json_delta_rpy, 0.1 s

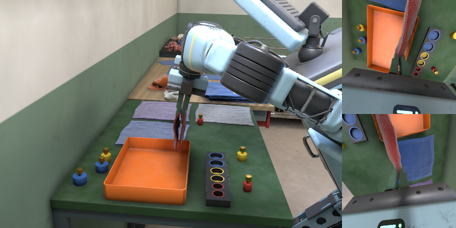R 522 -102 195, 18 9 -98, 98 6 18, 6. L 506 118 194, 18 -6 -98, -98 -6 -18, 4. Base. Camera 391 1072 530, 14 -93 -33, -99 -16 2

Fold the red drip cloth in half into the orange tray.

{"right": {"position": {"x": 9.4, "y": 11.0, "z": 0.1}, "rotation": {"roll": 0.0, "pitch": -0.6, "yaw": -0.1}, "grip": 0.06}, "left": {"position": {"x": 9.9, "y": 10.4, "z": -0.2}, "rotation": {"roll": 0.1, "pitch": -0.7, "yaw": -0.1}, "grip": 0.00}}
